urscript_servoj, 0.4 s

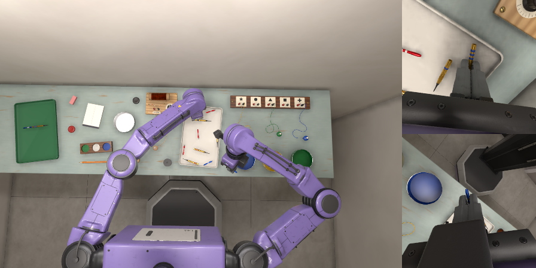R joints 79 60 106 120 -9 -146 -108, 340 -214 179, -44 -2 -90, -71 61 34, 5. L joints 81 -11 82 37 -62 -94 4, 582 -69 17, 0 0 -100, 96 29 0, 6. Torso joints 725. Base. Camera 341 -89 1169, 13 -1 -99, 2 -100 1
servoj([1.3757, 1.0386, 1.8585, 2.0982, -0.1610, -2.5486, -1.8795]) # right
rq_move(242) # right
servoj([1.4061, -0.1979, 1.4244, 0.6460, -1.0890, -1.6351, 0.0652]) # left
rq_move(240) # left
set_torso([0.725])
set_base([0.000, 0.000, 0.0000])

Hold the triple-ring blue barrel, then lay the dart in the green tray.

servoj([1.3876, 1.0369, 1.8543, 2.0977, -0.1496, -2.5521, -1.8728]) # right
rq_move(254) # right
servoj([1.4943, -0.0590, 1.4510, 0.9000, -1.0492, -1.6706, 0.3018]) # left
rq_move(255) # left
set_torso([0.723])
set_base([0.000, 0.000, 0.0002])
